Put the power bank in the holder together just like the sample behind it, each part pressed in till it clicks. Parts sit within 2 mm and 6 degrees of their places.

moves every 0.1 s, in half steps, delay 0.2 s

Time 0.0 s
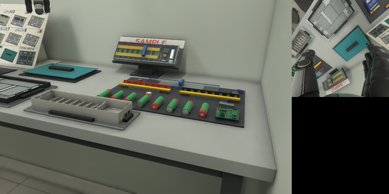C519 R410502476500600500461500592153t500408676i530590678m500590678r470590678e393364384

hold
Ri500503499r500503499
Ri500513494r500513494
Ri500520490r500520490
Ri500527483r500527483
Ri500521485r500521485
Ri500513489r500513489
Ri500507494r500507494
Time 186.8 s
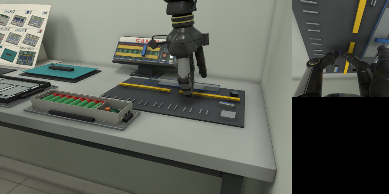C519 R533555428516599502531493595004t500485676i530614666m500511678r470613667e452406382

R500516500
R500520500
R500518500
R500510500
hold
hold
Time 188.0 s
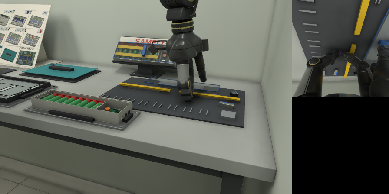C519 R533559428516599502531493595004t500485676i530614666m500512678r470614666e453408383

Rt500498500m500502500r500497503
Rt500497500r500498502
Rt500496501r500501499
Rt500496501
Rt500496501
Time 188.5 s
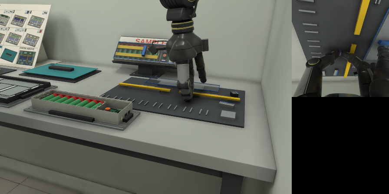C519 R533559428516599502531493595007t500484675i530614666m500514678r470611668e453408383

Rt500496501
Rt500496501
Rt500496501
R500500498500496500500
R502494498504476500500
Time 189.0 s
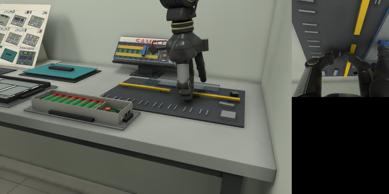C519 R533559428516599502531493595010t500482675i530614666m500514678r470613666e453408383

R504486496508454502500
R506484492512442504500t500499501i500501499m500501500r500502499
R506486494512440508500t500502500i500506496r500506495
R506490496510440508500i500508494m500501500r500508494
R506488498510436508500i500507494m500501500r500508494
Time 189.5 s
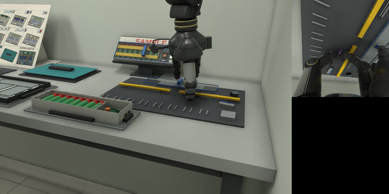C519 R533557428512599512501488599013t500479676i530614665m500515678r470615665e457407372

R506488496510430512500i500504496r500506495
R510486496510422514500i500505496e557552421
R512488496508414518500i500503497
R510486500506408520500i500505496r500501499
R510492500504420518500
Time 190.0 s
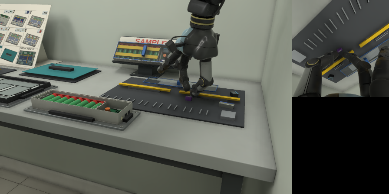C519 R535554427493598521446479582012t500481676i530622660m500516678r470624658e469415352

R508502498502438514500
R504506500500462508500
R502506500500484504500r500502498
hold
hold
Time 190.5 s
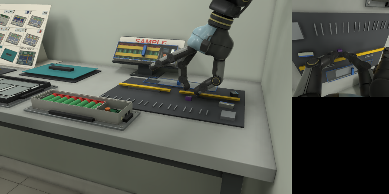C519 R536553427473595514414469542012t500481676i530625657m500516678r470623659e481431347

hold
R498510502500502502500
R498518504500504502500
R500526504r500503497
R500522502
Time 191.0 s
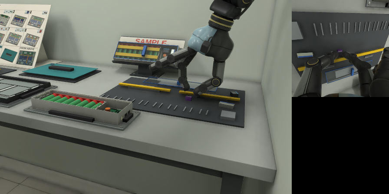C519 R535554427472595514415468542012t500481676i530625657m500516678r470623659e481432347

R498514498
hold
hold
hold
hold
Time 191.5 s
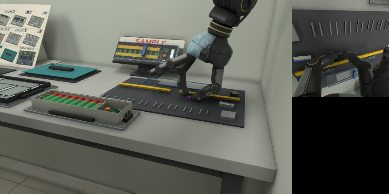C519 R535558427472595514416468543012t500481676i530625657m500516678r470622659e483434347

hold
Rt500501500m500498500r500502498
Rt500505500m500495500
Rm500495500
Rt500505500m500494500
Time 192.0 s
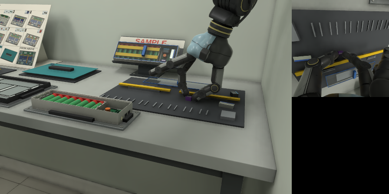C519 R535558427472595514416468543011t500482676i530625657m500516678r470622659e483434347

Rt500499500m500493499
Rm500493499
Rt500503499i500498502m500495498r500502498
Ri500495504r500499500
Rt500505499r500499501
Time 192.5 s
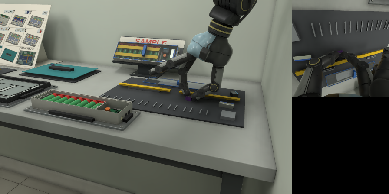C519 R535557427472595514416468543005t500483676i530625657m500511679r470621660e483434347

Ri500496504r500499500
Rt500503499i500494505m500495498r500501499
hold
Ri500497502r500495503
hold
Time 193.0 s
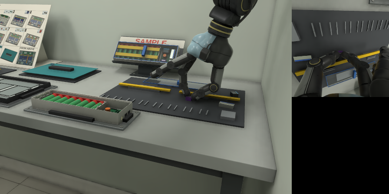C519 R536557427472595514416468543004t500485676i530617664m500512679r470618662e483434347

R500498502
R500492502i500498501r500499501
R492484496
R478478486500498498500
R451474471498498496500
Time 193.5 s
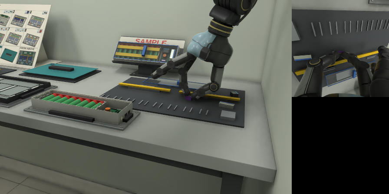C519 R536557427472595514416468543004t500486676i530614666m500512679r470613666e483434348

R423472455498496496500
R403470444496494496500
R395470438496494494500
R391474438496494494500
R389480436496494496500
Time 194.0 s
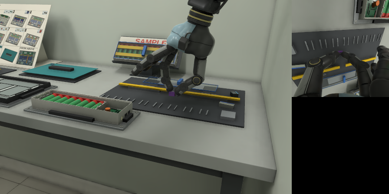C519 R519550417475596512413472541004t500486676i530613666m500512679r470613666e474419341

R389486436496494496500
R389492436496494496500
R389494436496494496500
R393500438498494496500
R415512452498494496500
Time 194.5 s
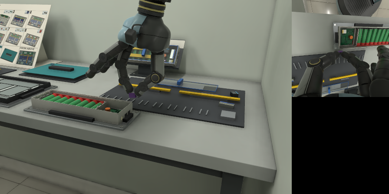C519 R492547401481598508410479538004t500486676i530613666m500512679r470613666e454399333

R447530471
R480534486
R496522496
hold
hold
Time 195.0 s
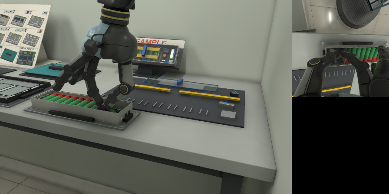C519 R477551393483598506408482535004t500486676i530613666m500512679r470613666e445392332

hold
hold
hold
R502506500500500502500
R504512498500500504500
R504516498
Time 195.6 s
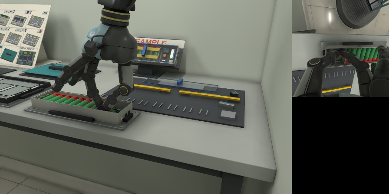C519 R477552393483598506408482535004t500486676i530613666m500512679r470613666e446392332

R502514498
R498508500
hold
hold
hold
